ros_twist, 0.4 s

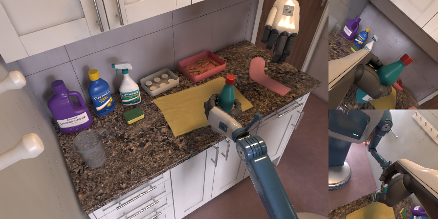R 557 62 1303, 7 9 -99, -68 73 2, 46, tips 21 33 176, 34 100 178, 9 100 178, -14 57 94, -31 55 85. L 612 245 1114, 66 -73 -18, -75 -66 -7, 62, tips 22 -25 177, 29 -108 178, 5 -108 177, -18 -106 173, -39 -106 155. Camera 31 828 1861, 64 -31 -70, -50 -86 -7

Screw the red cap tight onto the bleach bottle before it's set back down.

right_twist: {linear: {x: -0.014, y: -0.028, z: 0.005}, angular: {x: 0.00, y: 0.00, z: 0.00}}
right_gripper: {position: 0.046}
right_thumb: {thumb_x: 0.000, thumb_y: 0.000, thumb_z: 0.000}
right_index: {index_x: 0.000, index_y: 0.000, index_z: 0.000}
right_middle: {middle_x: 0.000, middle_y: 0.000, middle_z: 0.000}
right_ring: {ring_x: 0.000, ring_y: 0.000, ring_z: 0.000}
right_little: {little_x: 0.000, little_y: 0.000, little_z: 0.000}
left_twist: {linear: {x: 0.017, y: 0.223, z: -0.013}, angular: {x: -0.05, y: 0.02, z: 0.20}}
left_gripper: {position: 0.047}
left_thumb: {thumb_x: 0.000, thumb_y: 0.000, thumb_z: 0.000}
left_index: {index_x: 0.000, index_y: 0.000, index_z: 0.000}
left_middle: {middle_x: 0.000, middle_y: 0.000, middle_z: 0.000}
left_ring: {ring_x: 0.000, ring_y: 0.000, ring_z: 0.000}
left_little: {little_x: 0.000, little_y: 0.000, little_z: 0.000}
